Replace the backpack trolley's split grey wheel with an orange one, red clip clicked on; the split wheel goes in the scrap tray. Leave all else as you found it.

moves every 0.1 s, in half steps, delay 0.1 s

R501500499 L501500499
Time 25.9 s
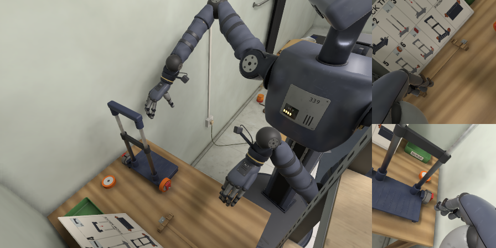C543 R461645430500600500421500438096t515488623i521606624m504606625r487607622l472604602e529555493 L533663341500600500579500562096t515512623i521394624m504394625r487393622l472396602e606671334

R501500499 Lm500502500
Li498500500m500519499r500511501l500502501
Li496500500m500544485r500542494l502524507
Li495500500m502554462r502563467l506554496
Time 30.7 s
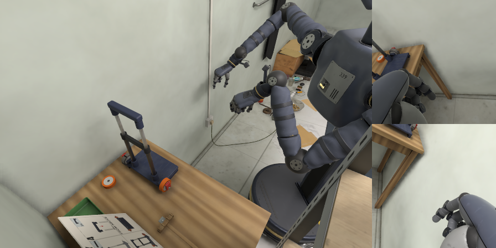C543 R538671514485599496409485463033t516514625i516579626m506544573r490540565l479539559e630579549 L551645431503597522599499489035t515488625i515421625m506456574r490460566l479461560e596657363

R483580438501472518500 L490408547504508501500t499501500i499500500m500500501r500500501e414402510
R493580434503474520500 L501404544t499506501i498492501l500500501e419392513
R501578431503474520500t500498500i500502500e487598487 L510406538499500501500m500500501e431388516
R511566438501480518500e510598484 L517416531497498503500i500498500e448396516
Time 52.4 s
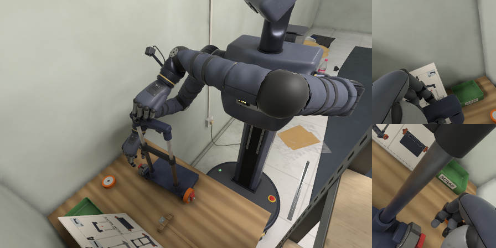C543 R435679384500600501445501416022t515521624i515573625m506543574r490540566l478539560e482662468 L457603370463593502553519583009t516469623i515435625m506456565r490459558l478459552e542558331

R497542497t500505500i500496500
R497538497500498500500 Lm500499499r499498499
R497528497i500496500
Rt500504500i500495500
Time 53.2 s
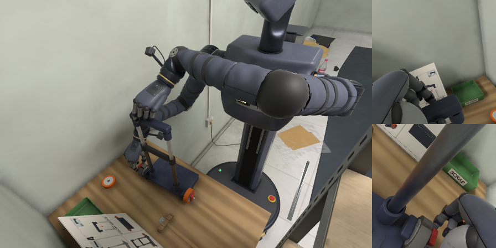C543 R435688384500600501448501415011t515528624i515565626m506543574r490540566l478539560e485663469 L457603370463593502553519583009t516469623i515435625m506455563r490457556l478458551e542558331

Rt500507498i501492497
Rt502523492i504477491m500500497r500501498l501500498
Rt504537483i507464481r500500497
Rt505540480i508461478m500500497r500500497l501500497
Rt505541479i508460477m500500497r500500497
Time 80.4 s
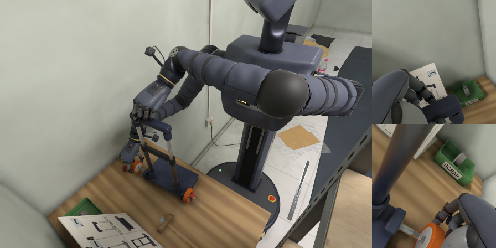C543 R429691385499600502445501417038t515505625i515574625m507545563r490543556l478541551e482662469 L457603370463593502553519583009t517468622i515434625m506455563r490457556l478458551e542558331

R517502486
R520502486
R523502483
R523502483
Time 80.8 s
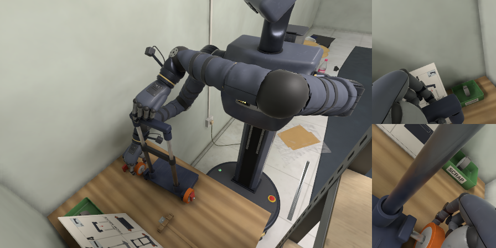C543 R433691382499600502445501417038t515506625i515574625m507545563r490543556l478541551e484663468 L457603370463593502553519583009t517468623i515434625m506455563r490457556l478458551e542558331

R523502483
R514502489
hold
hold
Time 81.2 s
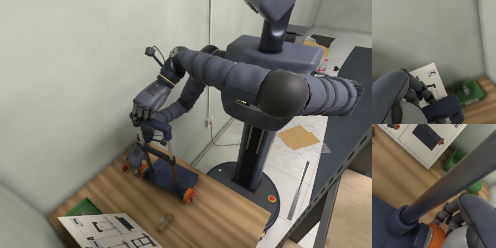C543 R438691379499600502445501417038t514506625i515574625m507545563r490543556l478541551e486664467 L457603370463593502553519583009t517468623i515434625m506455563r490457556l478458551e542558331

Rt500506500i501493499
Rt500501500i500499500
Rt500499500i500501500
Rt500497500i500502500
Rt500496500i500503500
Rt501495500i501509500m500499502r500499502l500499501
Rt501498500i500511500m500499506r500498504l500499503
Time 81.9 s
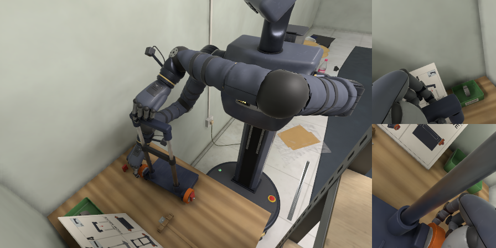C543 R438691379499600502445501417043t514503625i514577626m507545563r490543556l478541551e486664467 L457603370463593502553519583009t517468623i515434625m506455563r490457556l478458551e542558331

Rt501502500i500508500r500497505l501498506
R497494500t500505500m500500506r500499506
R497478500t500505500m500500505
R492460500t500506500i500493500m500500505r500500505l500500504
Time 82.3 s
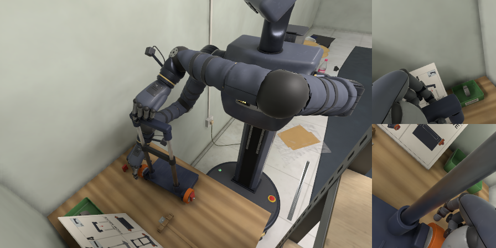C543 R438690379499600502445501417048t515503624i515587626m507543569r490540562l479539556e486664467 L457603370463593502553519583009t517468623i515434625m506455563r490457556l478458551e542558331

R482450507500498500500t500511500i500489500r500500503
R463458517499496499500t500511500i500489500
R434480530497496497500t500510500i500495500
R417502533497496497500t501499500i501497500e472482511
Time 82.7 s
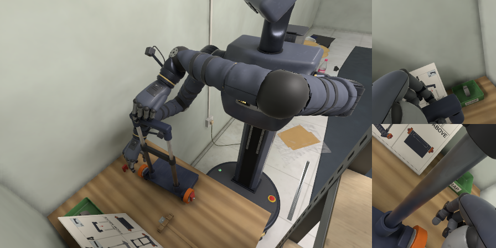C543 R434681381499600501446500416032t515513625i515577626m507543574r490540566l478539560e480662467 L457603370463593502553519583009t517468623i515434625m506455563r490457556l478458551e542558331

R414512527t501503500i501492499m500500499r500500499l500500499
R428514518500498500500t500503500i500498500m499500500r500499500l501500500
R446512514500498500500r500499500
R467508510t500503500i500499500r500500501
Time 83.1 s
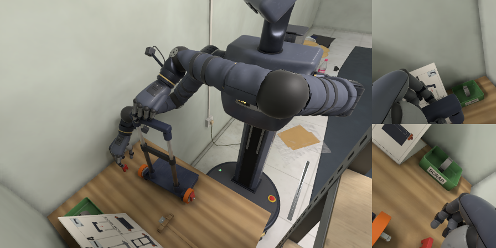C543 R418682387500600500448500415024t515518625i515571625m506543574r490540566l479539559e474658468 L457603370463593502553519583009t517468622i515434625m506455563r490457556l478458551e542558331

R484506504i500501500
Rt500501500
hold
hold
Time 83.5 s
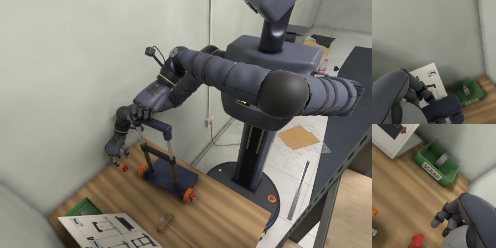C543 R414682388500600499448499414023t515520625i515573626m506543574r490540567l479539560e473657469 L457603370463593502553519583009t517468622i515434625m506455563r490457556l478458551e542558331

hold
R496518496
R494532494
R496540493
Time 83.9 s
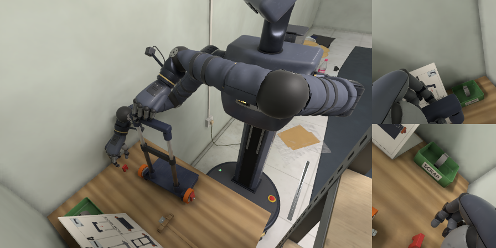C543 R414684388500600499448499414023t515520625i515574626m506543574r490540567l479539560e473657468 L457603370463593502553519583009t517468622i515434625m506455563r490457556l478458551e542558331

R497540494501500499500t500505500i500495500
R497536497
R496530499t500505500i500494500
R499518499t500505500i500494500
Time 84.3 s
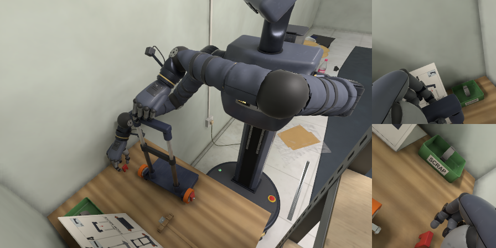C543 R413691387500600500448500414018t515524625i516570626m506543574r490540567l479539560e475659467 L457603370463593502553519583009t517468622i515434625m506455563r490457556l478458551e542558331

R499508499t500505500i500494500
Rt500505500i500494500
Rt499500500i500498500
Rt500506498i501492498m501500499r500500499l500500499
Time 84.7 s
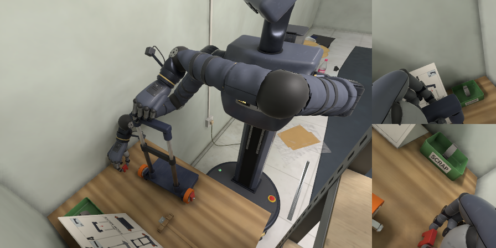C543 R413693387500600500448500414011t515528625i516565626m506543574r490540567l479539560e475659467 L457603370463593502553519583009t517468622i515434625m506455563r490457556l478458551e542558331

Rt501513496i502486495m501500497r500500497l500500497
Rt502518494i502483494
Rm500500497r500500497l501500497
Rt502518494i503483494m500500497r500500497
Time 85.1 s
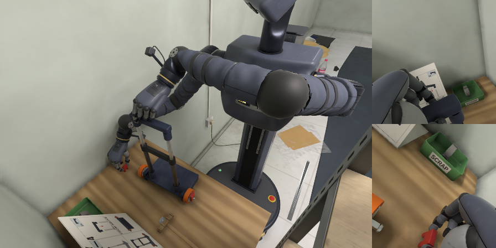C543 R413693387500600500448500414009t515529624i516563625m507543572r490540564l479539558e475659467 L457603370463593502553519583009t517468622i515434625m506455563r490457556l478458551e542558331

R499500499m500500497r500500497l500500498
R500484497t501517495m500500497r500500497l500500498
R506464497
R531452489t502517495m500500497r500501497l500501498
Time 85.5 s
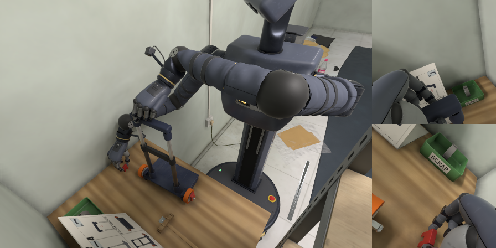C543 R414692387500600500448500414008t515529624i517563625m507543568r490540561l479539555e475659468 L457603370463593502553519583009t517468622i515434625m506455563r490457556l478458551e542558331

R559450483499500501500
R575454482500500500500i501483494m500500497r500501498l500501498
R574460486e518510499
R559476486504498499500m500501498r499501499l500501499
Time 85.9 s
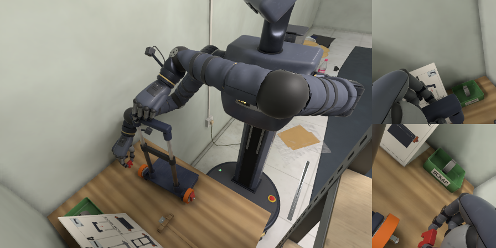C543 R425681385499600499448499415009t515529624i516563625m507544565r490541558l479540552e477659469 L457603370463593502553519583009t517468622i515434625m506455563r490457556l478458551e542558331

R540488486
R518496490
Rr500501499l500501499
hold
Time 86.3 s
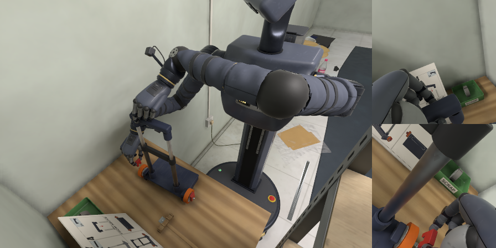C543 R434677383499600501449501414009t515529624i515563625m507544563r490541557l478541552e479661468 L457603370463593502553519583009t517468622i515434625m506455563r490457556l478458551e542558331

hold
hold
hold
R497518500497498500500
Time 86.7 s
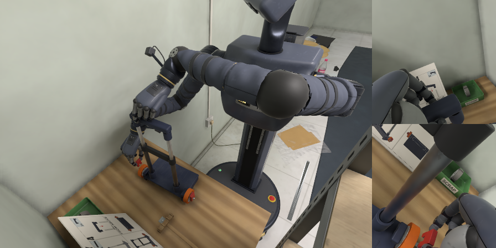C543 R435677383500600501449501414009t515529624i515563625m507544563r490542556l478542551e479661468 L457603370463593502553519583009t517468622i515434625m506455563r490457556l478458551e542558331

R497534500494496500500
R497538500
R499532499
R499530499
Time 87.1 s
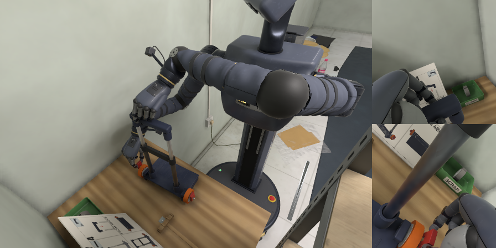C543 R434682383500600499450499413009t515529624i515563625m507544563r490542556l478542551e482661470 L457603370463593502553519583009t517468622i515434625m506455563r490457556l478458551e542558331

R499528499
R496518499
hold
hold
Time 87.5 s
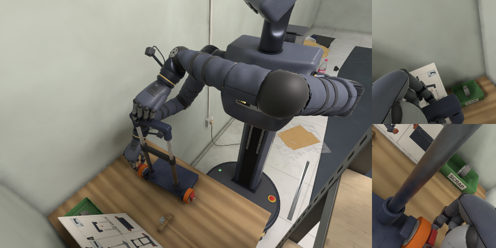C543 R434687383499600499450498413009t515529624i515563625m507544563r490542556l478542551e484662470 L457603370463593502553519583009t517468622i515434625m506455563r490457556l478458551e542558331

R499502499
Rt501513496i502487496r500501500
Rt500505499i500496499
Rt500499500i500501500r500499500
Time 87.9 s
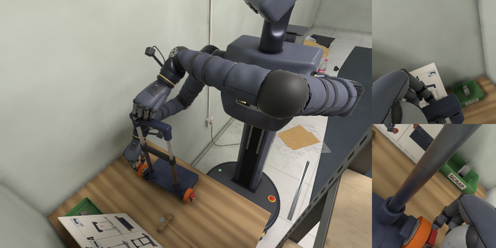C543 R434687383499600499450498413009t516529624i515563625m507544563r490542556l478542551e484662470 L457603370463593502553519583009t517468622i515434625m506455563r490457556l478458551e542558331

Rt500498500i500502500r500499500
Rt500497500i500502500
Rt500496500i500503500
hold
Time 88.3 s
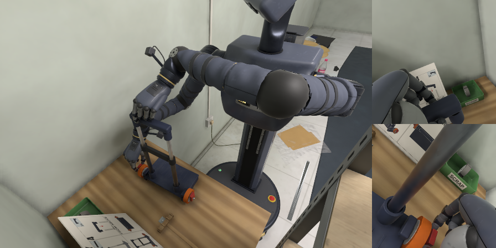C543 R434687383499600499450498413013t515527624i515566626m507544563r490542556l478542551e484662471 L457603370463593502553519583009t517468622i515434625m506455563r490457556l478458551e542558331

Ri500503500m500499505r500498502l500499501
Rm500498507r500499506l501497503
Rm500499507r500499505l500499504
R497500497m499500506l500499503
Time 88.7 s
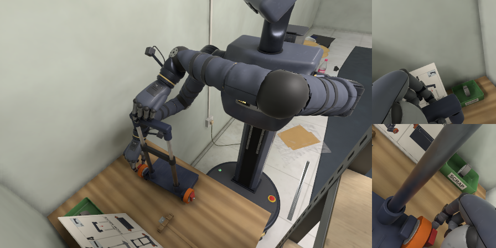C543 R434687383499600499450498413017t515524624i515569626m507544566r490541557l478541551e484662471 L457603370463593502553519583009t517468622i515434625m506455563r490457556l478458551e542558331

R496490499m499501504r500500502
R494482500501502499500t500504500i500495500m500501503r500500505l501499505
R493480499504502499500t500512500i501487500
R494482497504502499500
